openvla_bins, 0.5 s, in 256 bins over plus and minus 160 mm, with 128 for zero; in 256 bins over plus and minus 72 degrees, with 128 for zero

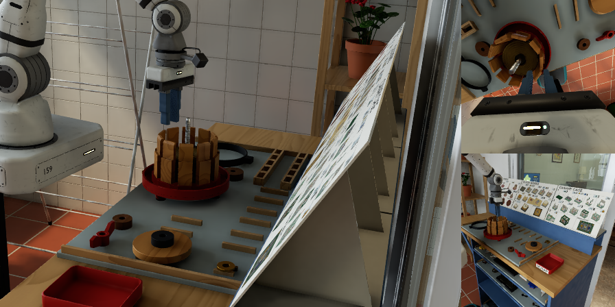R -137 -81 1401, -5 95 32, -56 24 -79, 22. Base. Camera 604, 6 -94 -33

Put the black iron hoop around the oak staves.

137 99 214 129 122 125 106 128 128 128
